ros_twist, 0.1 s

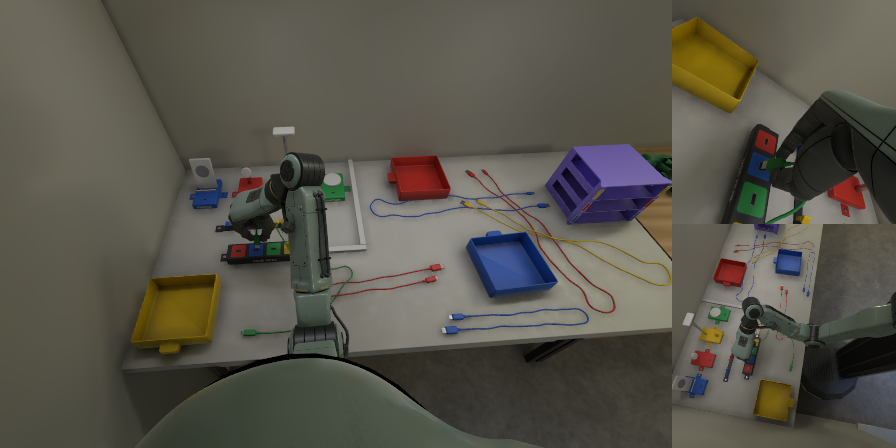R 610 32 82, 7 3 -100, 41 91 6, 4, tips 18 40 148, 21 71 150, 9 54 76, -14 52 67. Base. Head -17 51. Camera 103 -22 720, 59 -18 -78, -29 -96 0

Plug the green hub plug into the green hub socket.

twist: {linear: {x: 0.025, y: -0.107, z: -0.007}, angular: {x: -0.18, y: -0.49, z: 0.27}}
gripper: {position: 0.000}
thumb: {thumb_x: 0.000, thumb_y: 0.000, thumb_z: 0.000}
index: {index_x: 0.000, index_y: 0.000, index_z: 0.000}
middle: {middle_x: 0.000, middle_y: 0.000, middle_z: 0.000}
ring: {ring_x: 0.000, ring_y: 0.000, ring_z: 0.000}
cmd_vel: {linear: {x: 0.000, y: 0.000}, angular: {z: 0.00}}
head: {pan: 0.00, tilt: 0.00}
